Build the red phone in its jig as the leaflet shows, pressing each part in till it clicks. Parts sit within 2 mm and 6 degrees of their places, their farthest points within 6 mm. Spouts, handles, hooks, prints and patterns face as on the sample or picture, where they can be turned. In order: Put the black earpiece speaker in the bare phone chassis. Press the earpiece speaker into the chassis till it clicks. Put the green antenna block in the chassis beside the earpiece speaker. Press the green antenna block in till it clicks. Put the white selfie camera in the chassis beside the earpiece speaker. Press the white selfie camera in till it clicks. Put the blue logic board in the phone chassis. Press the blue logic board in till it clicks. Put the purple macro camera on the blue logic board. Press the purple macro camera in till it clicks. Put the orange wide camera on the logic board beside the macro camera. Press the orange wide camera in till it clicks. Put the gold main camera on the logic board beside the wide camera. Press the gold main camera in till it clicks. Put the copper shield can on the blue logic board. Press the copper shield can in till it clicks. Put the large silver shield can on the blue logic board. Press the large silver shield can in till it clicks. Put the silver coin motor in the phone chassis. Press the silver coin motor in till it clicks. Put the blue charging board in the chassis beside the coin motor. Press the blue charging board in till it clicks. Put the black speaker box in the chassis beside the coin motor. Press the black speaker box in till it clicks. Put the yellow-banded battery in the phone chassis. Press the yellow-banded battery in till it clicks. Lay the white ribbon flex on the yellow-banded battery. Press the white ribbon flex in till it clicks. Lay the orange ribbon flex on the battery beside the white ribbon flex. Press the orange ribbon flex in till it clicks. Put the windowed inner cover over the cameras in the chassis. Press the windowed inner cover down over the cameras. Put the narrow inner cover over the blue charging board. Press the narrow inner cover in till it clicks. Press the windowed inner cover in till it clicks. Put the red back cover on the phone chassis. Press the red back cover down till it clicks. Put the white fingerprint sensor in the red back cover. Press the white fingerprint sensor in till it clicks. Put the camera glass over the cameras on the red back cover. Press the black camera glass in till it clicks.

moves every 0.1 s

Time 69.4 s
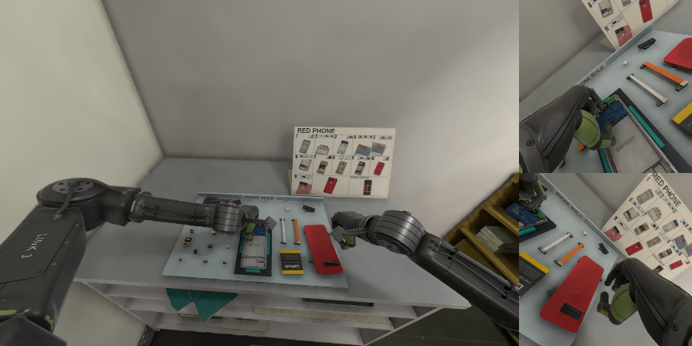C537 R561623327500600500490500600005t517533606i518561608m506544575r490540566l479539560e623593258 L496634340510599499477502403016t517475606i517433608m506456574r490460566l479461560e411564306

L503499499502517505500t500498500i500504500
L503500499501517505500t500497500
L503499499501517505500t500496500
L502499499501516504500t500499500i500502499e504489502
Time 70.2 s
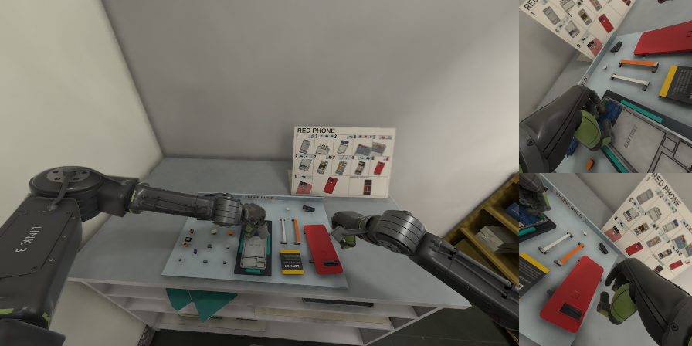C537 R561623327500600500490500600005t517533606i518561608m506544575r490540566l479539560e623593258 L497635340500600500445501416006t518469605i518440607m506457574r490460565l479461559e412558307

L500506499i499497501
L499510499i499497502
L499514499t500501502
L499517499t500502503i499496503
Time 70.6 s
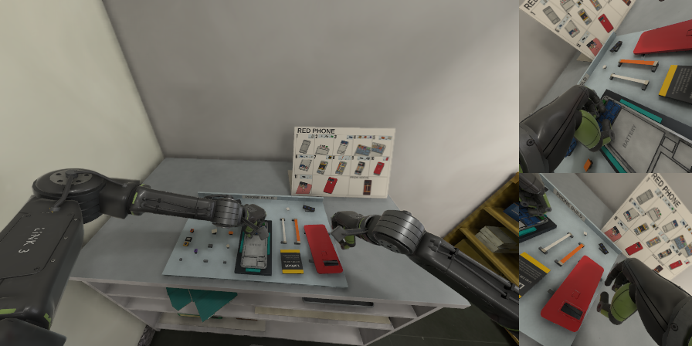C537 R561622328500600500490500600005t517533606i518561608m506544575r490540566l479539560e623593259 L498636341501600501445502416006t518469604i518439605m506456575r490460566l478461559e412560308

L499519499
L499521500i499495504
Li499495505
L499521500498500502500
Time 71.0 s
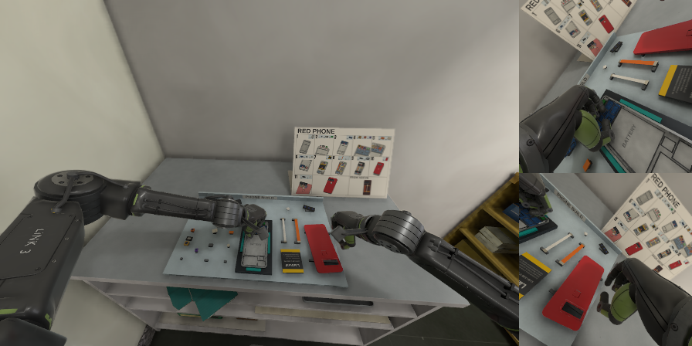C537 R561622328500600501490499600005t517533606i518561608m506544575r490540566l479539560e624593260 L498636342502600502445503416006t517468604i518438605m506456575r490460566l478461559e413561308

Lt500500503i499499503m500500499
Lt500495500i500503500m500500497r500500497l501499498
L499519499t501491499i501507499
L498509498t501493500m500500497r500500497l501499497
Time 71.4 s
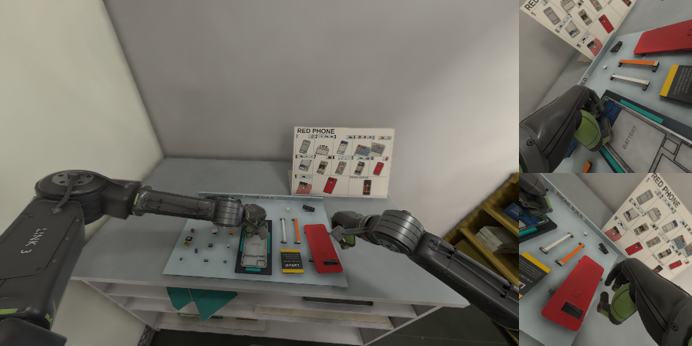C537 R561622328500600500490500600005t517533606i518561608m506544575r490540566l479539560e623593259 L498636342502600502445503416001t517465602i519441603m507456572r490460564l479460558e413560308

L498499496t501496501i500503501m500500498r500500498
L498496496t500501502i500500502m500500499r500500499l500500499
L498495497t499507503i499495503m500500502r500500502l500500502e502493501
L499491498t499510504i498492503m500501503
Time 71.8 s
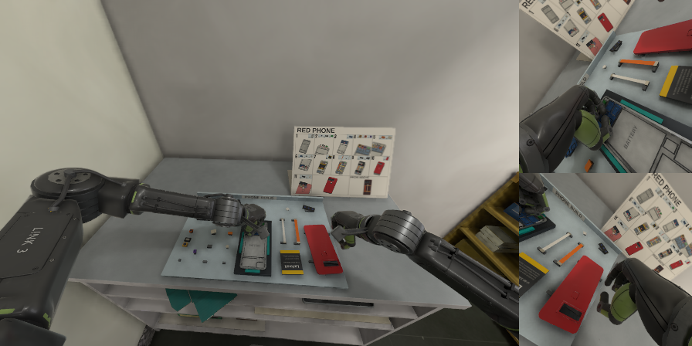C537 R561623327500600500490500600005t517533606i518561608m506544575r490540566l479539560e623593258 L497635340500600500445500416000t518463604i519442606m507456571r490460563l479460557e412558306

L499489498t499504502i499497502
L494490497m500500502r500500502l500501501
L487492495t500498500l500501501
L478493492
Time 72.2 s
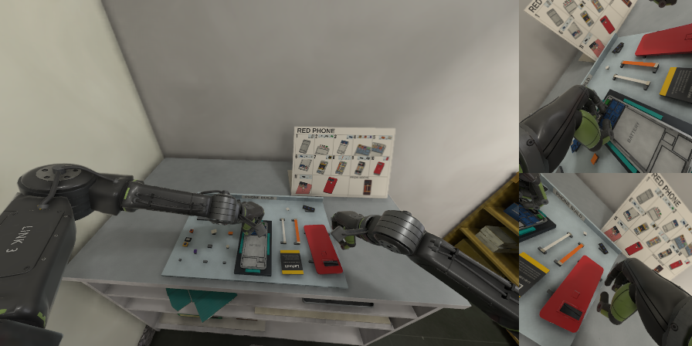C537 R561623327500600500490500600005t517533606i518561608m506544575r490540566l479539560e623593258 L494631339500600500445500416005t517467606i518438608m507457574r490460566l479461559e409556305

L470495489500501500500i500501500
L462496486e465493477
L456496484
L454497484
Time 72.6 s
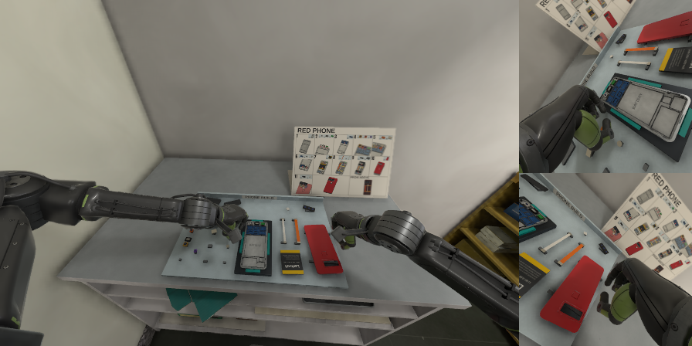C537 R561623327500600500490500600005t517533606i518561608m506544575r490540566l479539560e623593258 L479629333500600500445500417004t517467607i518439608m507457574r490460566l479461559e395554295

L454499484500501500500
L455500484
L456501484e470499458
L460502485e474498459
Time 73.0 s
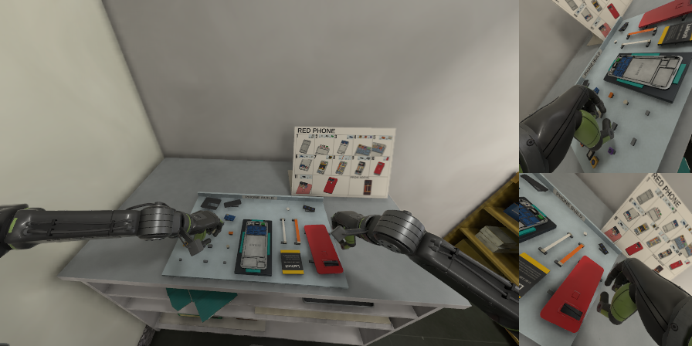C537 R561623327500600500490500600005t517533606i518561608m506544575r490540566l479539560e623593258 L460629326501600501444501417004t517467607i518439608m507457574r490460566l479461559e380554277

L465502487e478503461
L472503489e484508467
L480503492500501500500
L489503496
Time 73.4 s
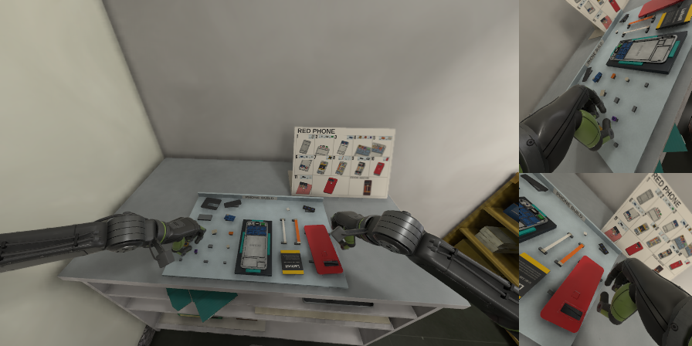C537 R561623327500600500490500600005t517533606i518561608m506544575r490540566l479539560e624593258 L448631322501600501443501418004t517467607i518439608m507457574r490460566l479461559e374556262

L496501499
hold
L500500499
hold
hold
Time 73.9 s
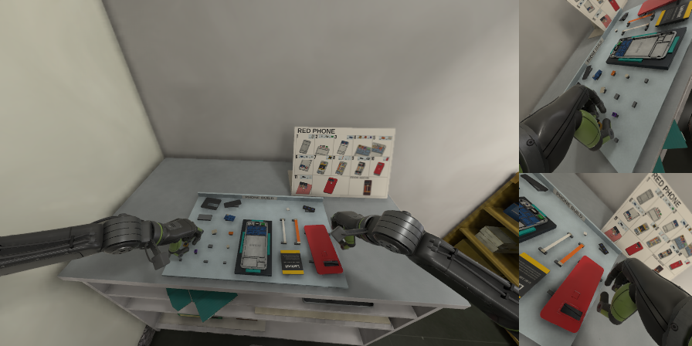C537 R561623327500600500490500600005t517533606i518561608m506544575r490540566l479539560e623593258 L447632321501600501443501418004t517467607i518439608m507457574r490460566l479461559e373556261

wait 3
L502499499
hold
hold
L500499500
hold
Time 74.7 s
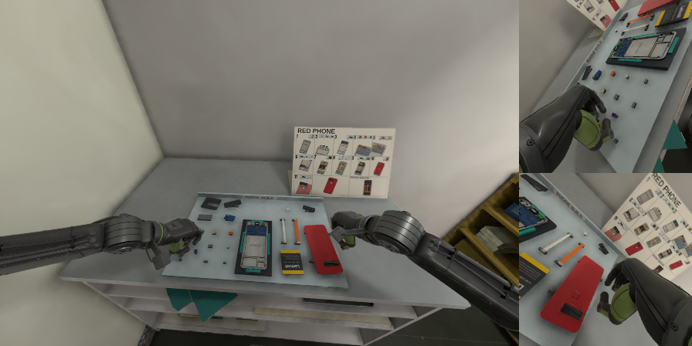C537 R561623327500600500490500600005t517533606i518561608m506544575r490540566l479539560e623593258 L447632321501600500443501418004t517467607i518439608m507457574r490460566l479461559e373556261

L500499499500499501500
L501500499500494501500
L502501499500488500500
L501502499500485500500
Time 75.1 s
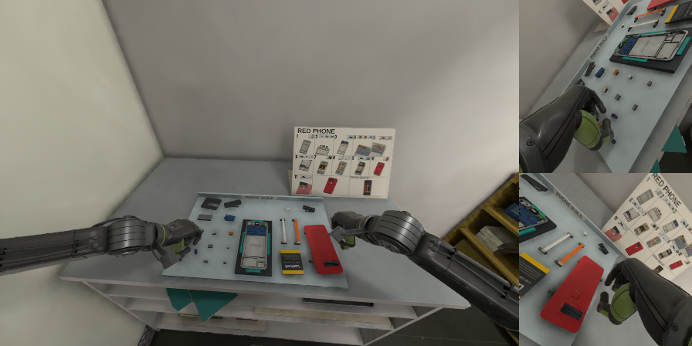C537 R561623327500600500490500600005t517533606i518561608m506544575r490540566l479539560e623593258 L447632321500600500454500411004t517467607i518439608m507457574r490460566l479461559e374557262

L501502498500484500500
L502501499500484500500
L502501499500485500500
L502501499500485500500
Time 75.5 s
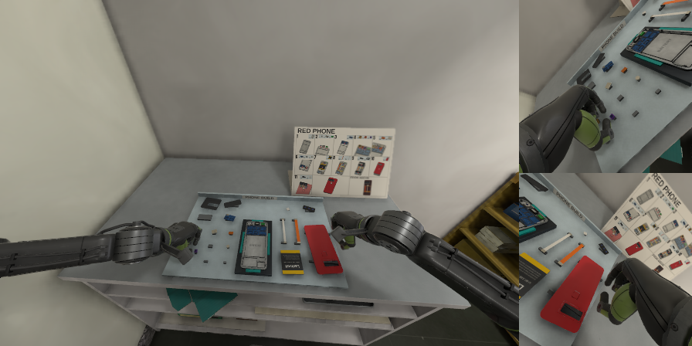C537 R561623327500600500490500600005t517533606i518561608m506544575r490540566l479539560e623593258 L448633321500600500475500403004t517467607i518439608m507457574r490460566l479461559e375559266

L502502498500484500500
L502502498500484500500
L502502498500485501500
L502502499500485501500
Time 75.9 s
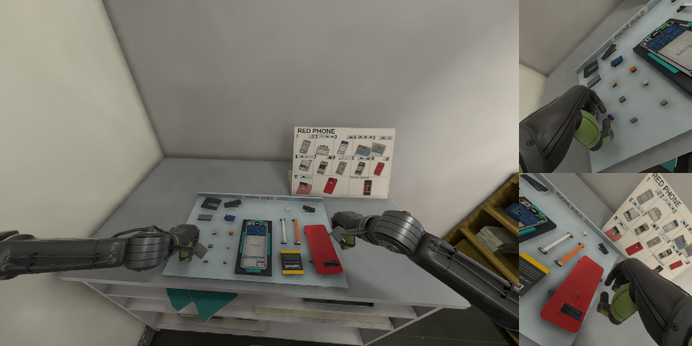C537 R561623327500600500490500600005t517533606i518561608m506544575r490540566l479539560e623593258 L449635320500600500499500400004t517467607i518439608m507457574r490460566l479461559e378561272

L502502499500486500500e510501517
L501503499500491500500
L500504499
L500504499
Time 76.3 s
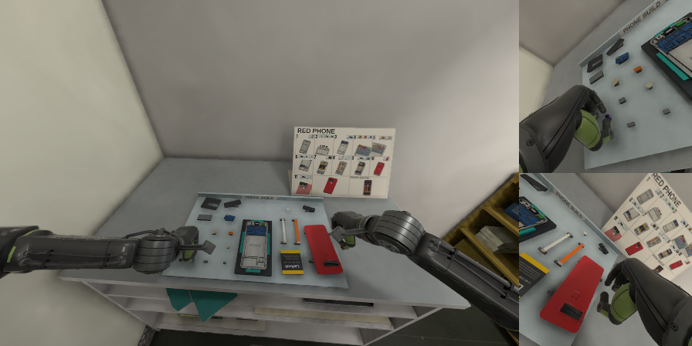C537 R561623327500600500490500600005t517533606i518561608m506544575r490540566l479539560e623593258 L449636320500600500510500400004t517467607i518439608m507457574r490460566l479461559e381562277

L500503499
hold
hold
Lt500496500i501505500
hold
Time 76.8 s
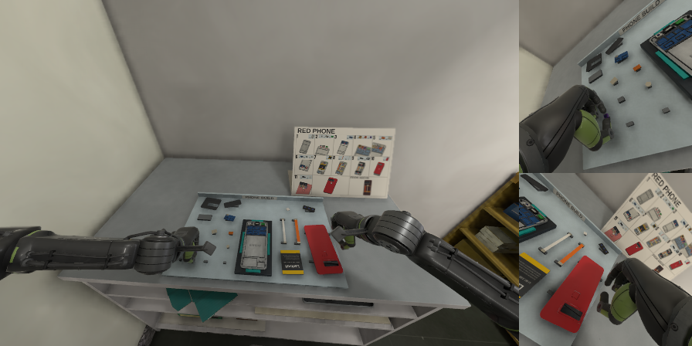C537 R561623327500600500490500600005t517533606i518561608m506544575r490540566l479539560e623593258 L449637320500600500510500400003t517466607i518440608m507457574r490460566l479461559e381562278

Li501505500
Li500505500
Lt500502499i500502499
Lt500501498i500502498m500500498r500499498l500500498
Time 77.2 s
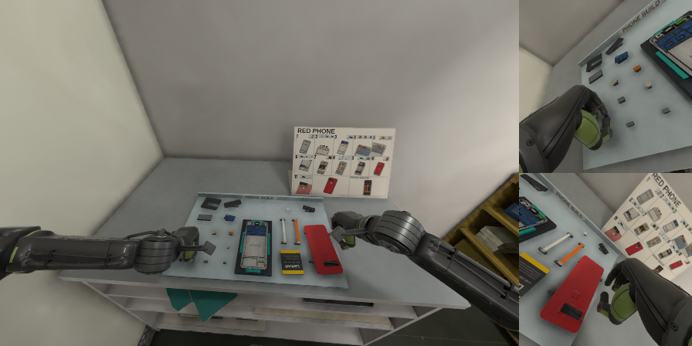C537 R561623327500600500490500600005t517533606i518561608m506544575r490540566l479539560e623593258 L449637321500600500510500400000t517464607i518444609m507457574r490460566l479461559e381562278

Lt501498498i501503498m500500497r500500497
Lm500500497l501500497
Lm500500497r500500497l501499498
Lm500500497
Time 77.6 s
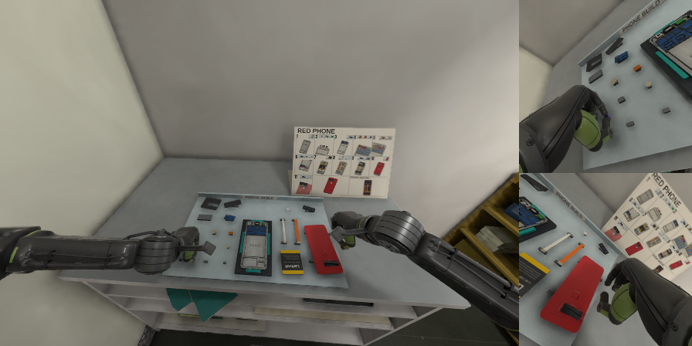C537 R561623327500600500490500600005t517533606i518561608m506544575r490540566l479539560e623593258 L449637321500600500510500400000t518465606i519445608m507457571r491460563l479461556e381562278

Ll500499499
Li500502499r499499499
L500498499
L500496499
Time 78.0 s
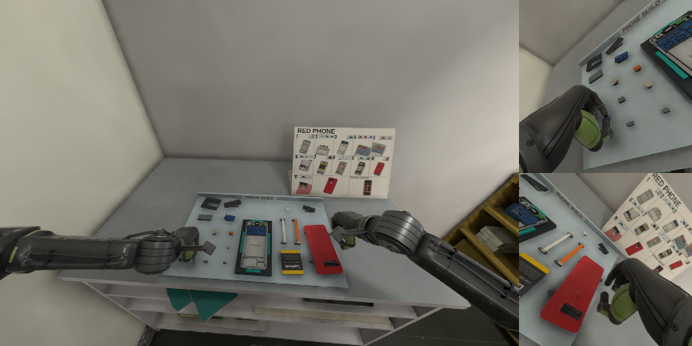C537 R561623327500600500490500600005t517533606i518561608m506544575r490540566l479539560e623593258 L449637320500600500510500400000t518465606i519445608m507457569r490459561l479460555e381562278

L500493499
L501492499
L505491501500501500500
L511490504
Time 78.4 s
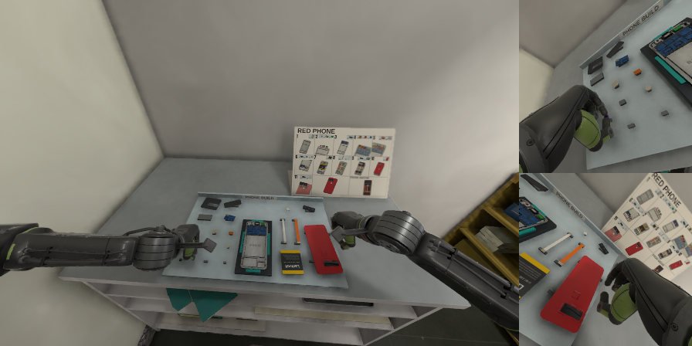C537 R561623327500600500490500600005t517533606i518561608m506544575r490540566l479539560e623593258 L450633321499600500509500400000t518465606i519445608m507457569r490459561l479460555e381561278

L520490507500502500500
L528492511500503500500
L537494514
L543494516500502500500e536498538
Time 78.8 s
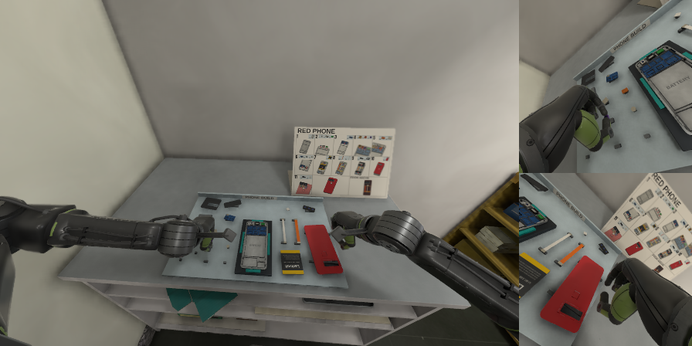C537 R561623327500600500490500600005t517533606i518561608m506544575r490540566l479539560e623593258 L464631327500600500506500400000t518465606i519445608m507457569r490459561l479460555e390561289

L545495517500503500500e540497536
L545497518500503500500e540501531
L545498517e541504527
L544499517500502500500e543502524
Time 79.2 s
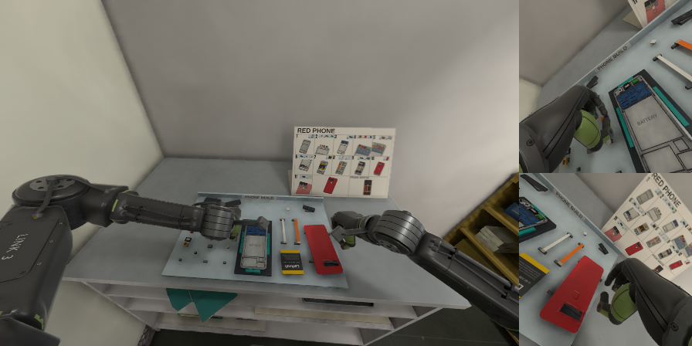C537 R561623327500600500490500600005t517533606i518561608m506544575r490540566l479539560e623593258 L483630335499600499502499400000t518465606i519445608m507457569r490459561l479460555e407561303

L541500516500503499500e537502518
L535502513500503499500e531503513
L527502510501502499500
L519504507501502500500
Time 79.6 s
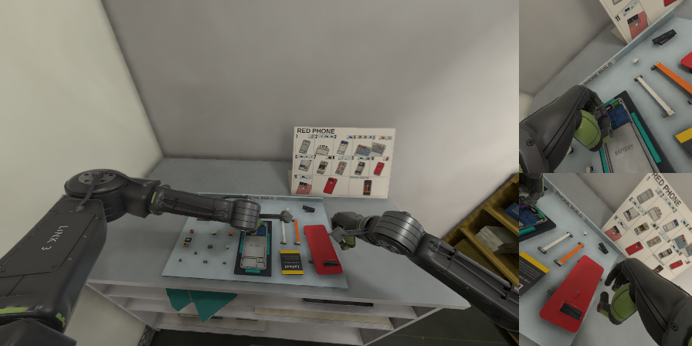C537 R561623327500600500490500600005t517533606i518561608m506544575r490540566l479539560e623593258 L497631341499600499498499400000t518465606i519445608m507457569r490459561l479460555e421562310

L510501504
L503501501
hold
hold
hold
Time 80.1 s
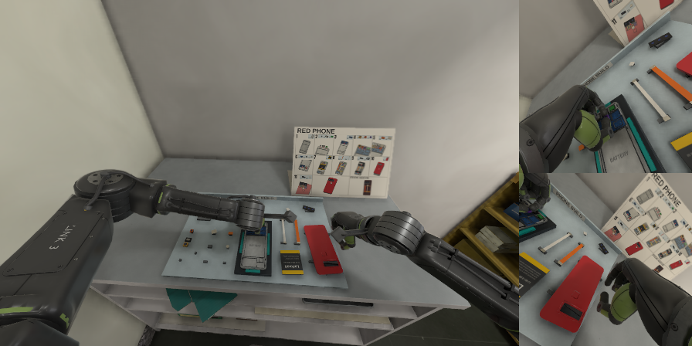C537 R561623327500600500490500600005t517533606i518561608m506544575r490540566l479539560e623593258 L499632342499600500497500400000t518465606i519445608m507457569r490459561l479460555e424563311

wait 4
L498499499
hold
hold
hold
L498500500
L497502500500501499500
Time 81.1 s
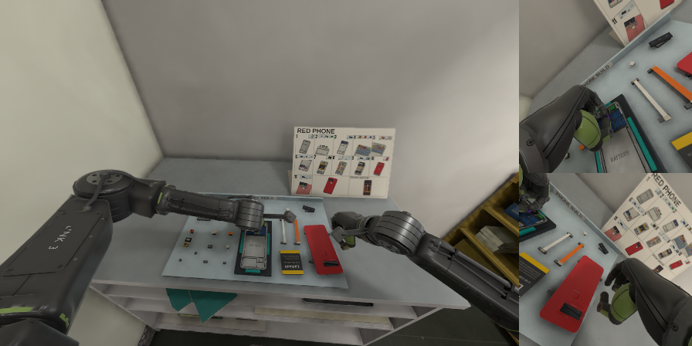C537 R561623327500600500490500600005t517533606i518561608m506544575r490540566l479539560e623593258 L498632342499600500497500400000t518465606i519445608m507457569r490459561l479460555e423563311

L497504500
L499504499
L499502499
L499501499
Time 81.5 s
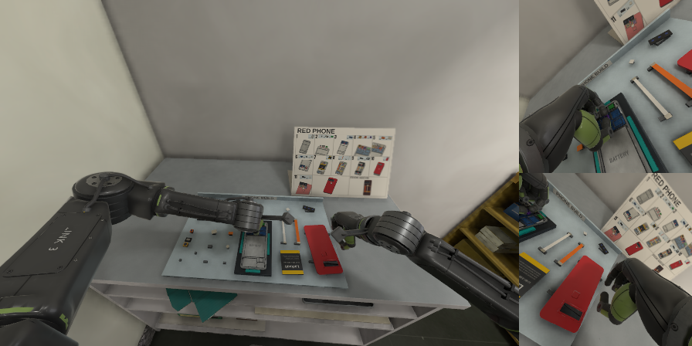C537 R561623327500600500490500600005t517533606i518561608m506544575r490540566l479539560e623593258 L498634342500600500496500400000t518465606i519445608m507457569r490459561l479460555e423564311

hold
Lt500498499
Lt500499500i500501500
L499499498t500501500i500499500
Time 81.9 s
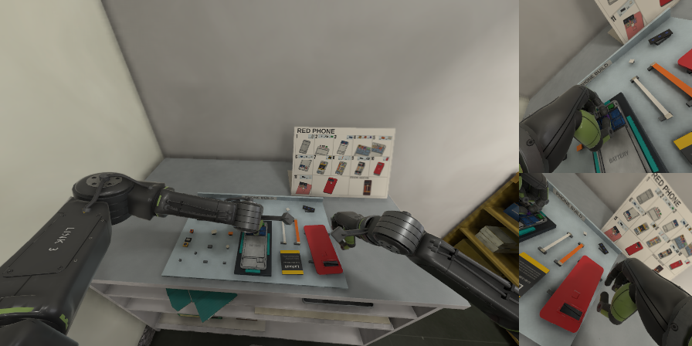C537 R561623327500600500490500600005t517533606i518561608m506544575r490540566l479539560e623593258 L498634342500600500497500400000t518465606i519445608m507457569r490459561l479460555e422565311

Lt500504500i500497500
Li500496500
L499498499t500501500i499495500m500500501r500500501l500500501
L499496499m500500503r500500502l500500502
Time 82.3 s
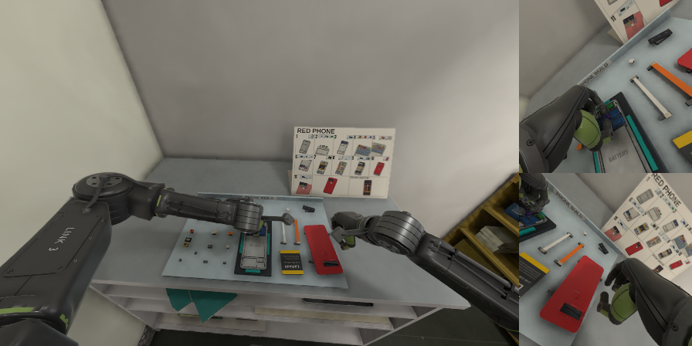C537 R561623327500600500490500600005t517533606i518561608m506544575r490540566l479539560e623593258 L498634342500600499497499400005t518468606i519441608m507457569r490459561l479460556e422565311

L497493499m500500504l500501503
L495491497m500501503r500500502
L496493497m499500502r500500502l501501502
Lm499500502r500500502
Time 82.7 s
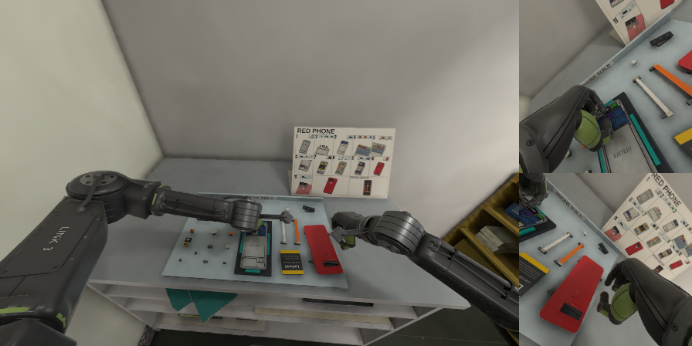C537 R561623327500600500490500600005t517533606i518561608m506544575r490540566l479539560e623593258 L497632341500600500497500400004t518467606i518439608m507457573r490459564l478461558e421563310

hold
Lr500501501
Lt500495500i501505500m500499501
L500500500
L501501500i501505500
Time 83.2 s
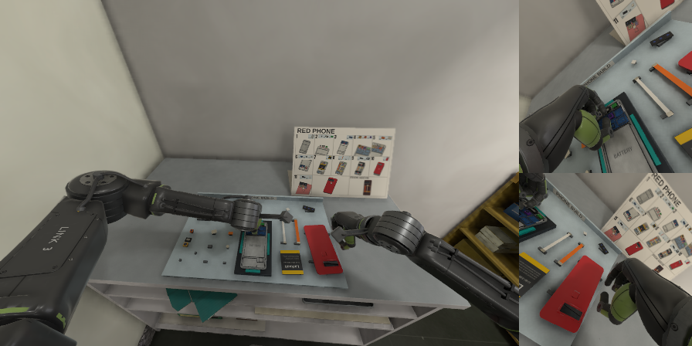C537 R561623327500600500490500600005t517533606i518561608m506544575r490540566l479539560e623593258 L497632342500600500497500400000t518464606i519442608m506457574r490460566l479461559e421563310

L501501500i501505499
L501501500i500505499
L501501500t500499500i500505499
L501501500t500498500i500503500
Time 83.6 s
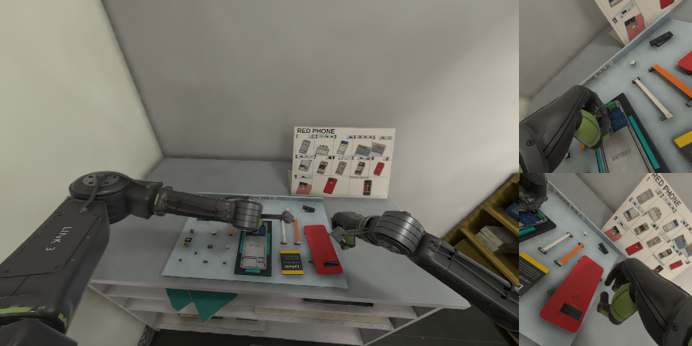C537 R561623327500600500490500600005t517533606i518561608m506544575r490540566l479539560e623593258 L498633342500600500497500400000t518462606i519447607m506456574r490460566l479461559e422564310

L500501500t500497500
L499501500t500496500
L499502499t500500499
L499504499t500498498i500503498m500500498r500499499l500500499
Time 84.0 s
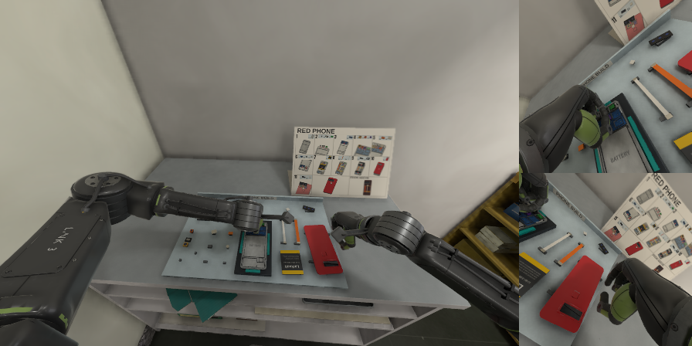C537 R561623327500600500490500600005t517533606i518561608m506544575r490540566l479539560e623593258 L498634342500600500496500400000t518460607i519448608m506456574r490460566l479461559e422565311

L499506499m500500497r500499498l500500498
L499509499t501492496i502507496m500500497r500500497
L499513499t502487493i503512493m500500497r500500497l501500497e504503501
L498516499t502485492i502514492m500500497r500500497e505504501
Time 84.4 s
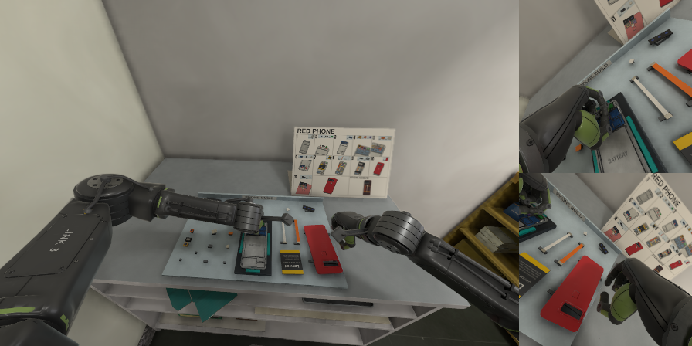C537 R561623328500600500490500600005t517533606i518561608m506544575r490540566l479539560e623593258 L498635343501600501497501400000t517460604i522451605m506456571r490460563l479461557e423565311

L498517499i500511494m500500497r500500497l501499498e504508500
L496519499t504486494i502512494m500500497r500500497l500499498e502511499
L496519499m500500497l500500498
Lm500500497r500499497l500500498
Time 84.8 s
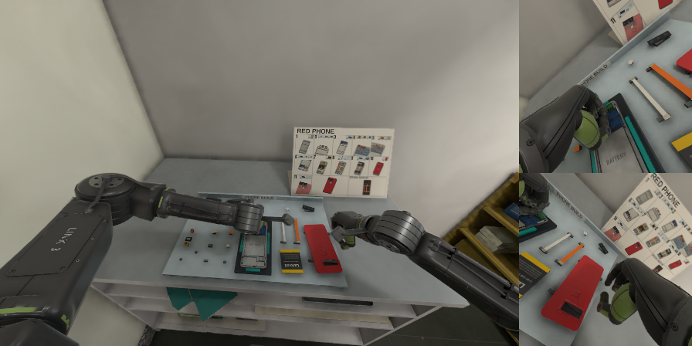C537 R561623328500600500490500600005t517533606i518561608m506544575r490540566l479539560e623593259 L499635344501600502496502400000t515460603i520450605m506456567r490460560l479460554e423565312

Lm500500497l500499498
Lt502500503i499499503m500500508r500500507l500501506
hold
L496521499
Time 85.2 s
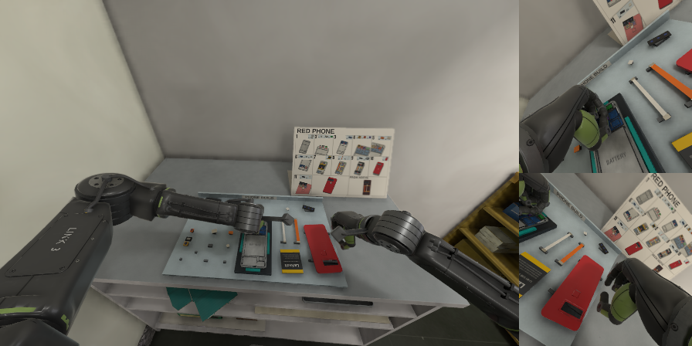C537 R561623328500600500490500600005t517533606i518561608m506544575r490540566l479539560e623593259 L499635344501600501496501400000t515461603i520450604m506457572r490460564l479461558e423565312

L496522499
hold
hold
L496509498t502501503i499498503
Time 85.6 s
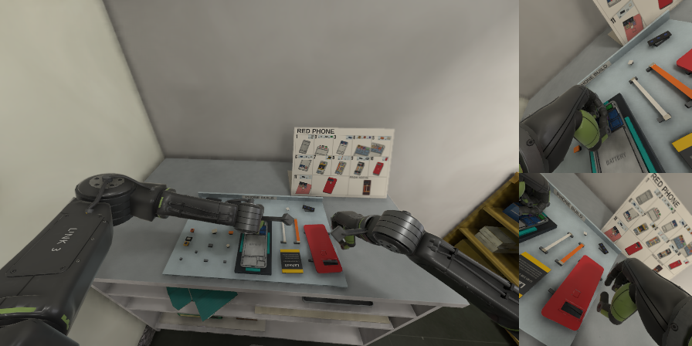C537 R561623328500600500490500600005t517533606i518561608m506544575r490540566l479539560e623593260 L499635344502600502496502400000t515461602i520450604m506456574r490460566l479461559e423566312

L496497498t503498502i500501502m500500499r500500499l500499499
L496494499t503500502i500498502
L498493499t501504502i499493502m500501500r499500500l501500500
L499491498t500507502i498489501m500500501r500500501
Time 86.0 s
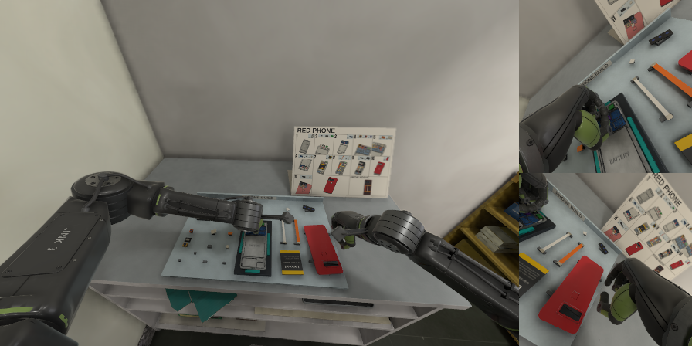C538 R561623327500600500490500600005t517533606i518561608m506544575r490540566l479539560e623593257 L498633342500600499497499400000t518462605i520447607m506456573r490460565l479461559e422564310

L498489497l500500501
L493490499
L487492500t500501500e490491497
L478494499
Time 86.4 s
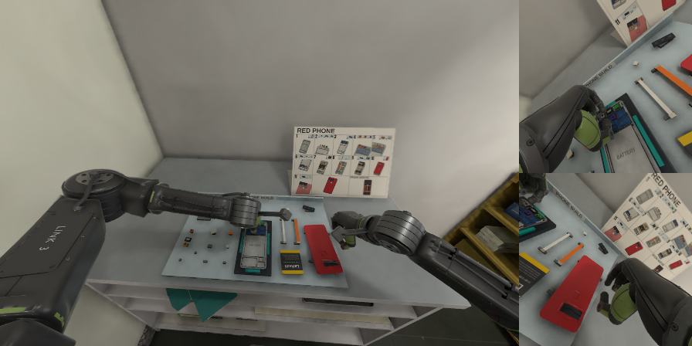C537 R561623327500600500490500600005t517533606i518561608m506544575r490540566l479539560e623593258 L495630342500600500497500400006t517468607i518438607m506456574r490460566l478461560e419561310

L469495498
L461496498
L457497498
L455498498e460494476
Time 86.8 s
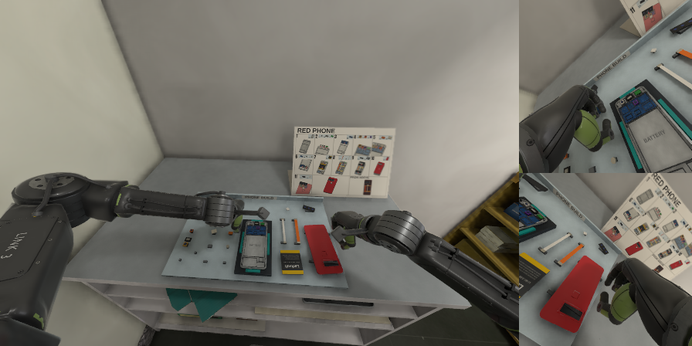C537 R561623327500600500490500600005t517533606i518561608m506544575r490540566l479539560e623593258 L480628341500600500497500400006t517468606i518438607m506456574r490460566l478461560e405560303

L454498498e462494473
L454499497e463496470
L455500497e465497468
L455501498500501500500e469497467
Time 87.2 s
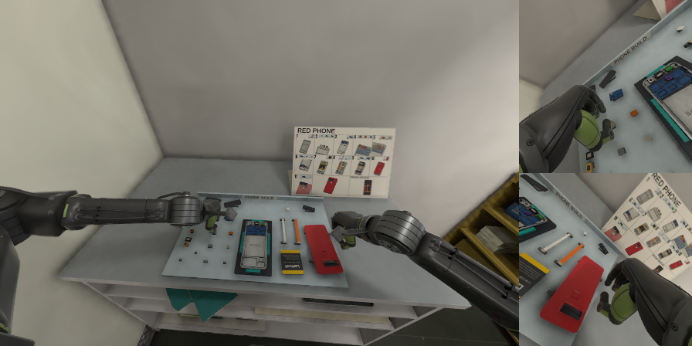C537 R561623327500600500490500600005t517533606i518561608m506544575r490540566l479539560e623593258 L460628340500600500497500400006t517468606i518438607m506456574r490460566l478461560e390558289

L456501498e472498466
L459502498e476499468
L464503498
L473504499
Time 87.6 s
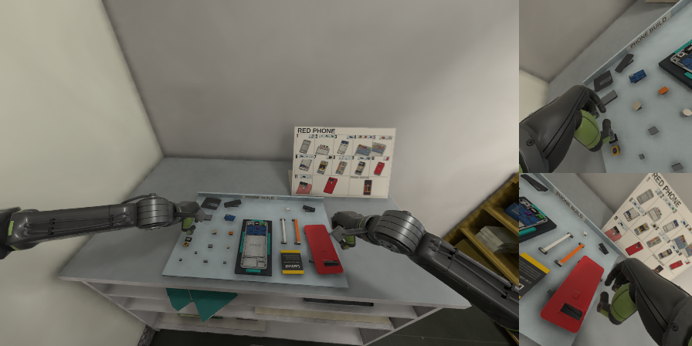C537 R561623327500600500490500600005t517533606i518561608m506544575r490540566l479539560e624593258 L443629339500600500496500400006t517468606i518438607m506456574r490460566l478461560e379557275

L481504499
L489503499
L495501499
L499500499
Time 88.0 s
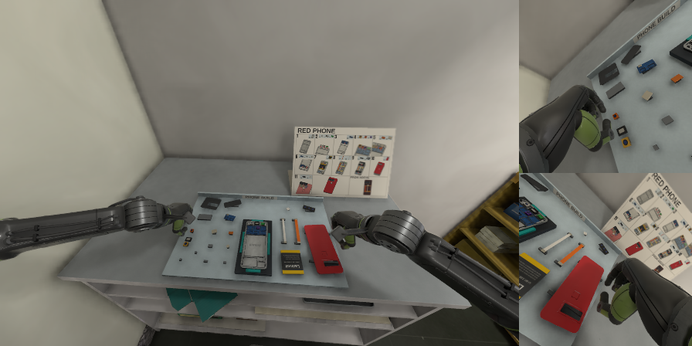C537 R561623327500600500490500600005t517533606i518561608m506544575r490540566l479539560e623593258 L437631339500600499496499400006t517468606i518438607m506456574r490460566l478461560e377558271

hold
hold
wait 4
L502499499
hold
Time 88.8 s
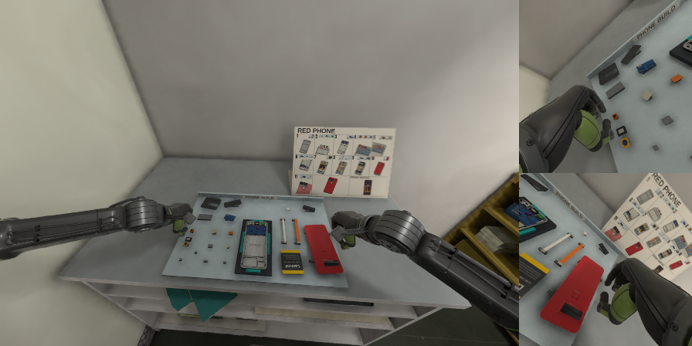C537 R561623327500600500490500600005t517533606i518561608m506544575r490540566l479539560e623593258 L438631339500600499496499400006t517468606i518438607m506456574r490460566l478461560e377558271

hold
hold
L502502499
L505506500501499500500
L506508500501498500500
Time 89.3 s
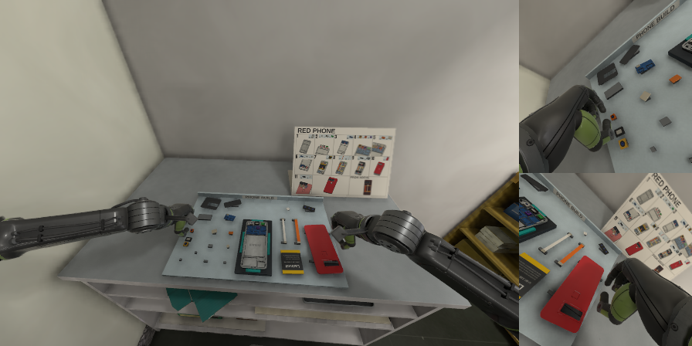C537 R561623327500600500490500600005t517533606i518561608m506544575r490540566l479539560e623593258 L439633339500600500496500400006t517468606i518438607m506456574r490460566l478461560e378558272

L506508500500498501500
L504506500
L501505499
L500504499
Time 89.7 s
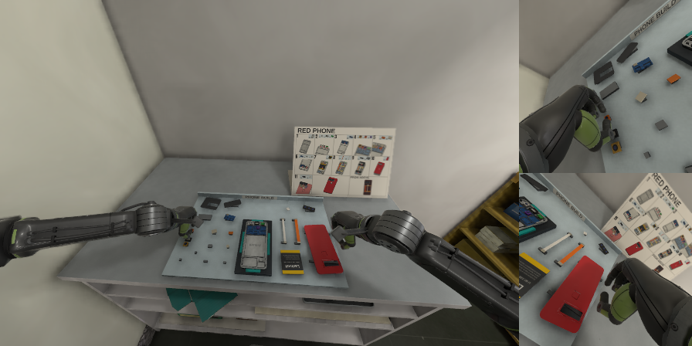C537 R561623327500600500490500600005t517533606i518561608m506544575r490540566l479539560e623593258 L440636339500600500498500400006t517468606i518438607m506456574r490460566l478461560e379560275

L500502499
hold
L500500499
Lt500495500i500505500
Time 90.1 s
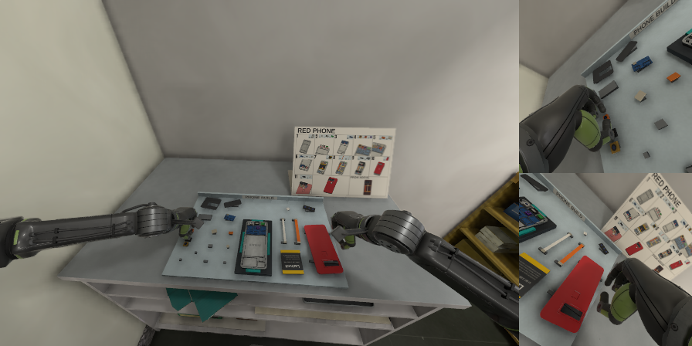C537 R561623327500600500490500600005t517533606i518561608m506544575r490540566l479539560e623593258 L440637339500600500498500400006t517468606i518438607m506456574r490460566l478461560e379560275

hold
hold
Lt501500500i500502500
Lt500501499i500502499m500500499r500500499l501500499
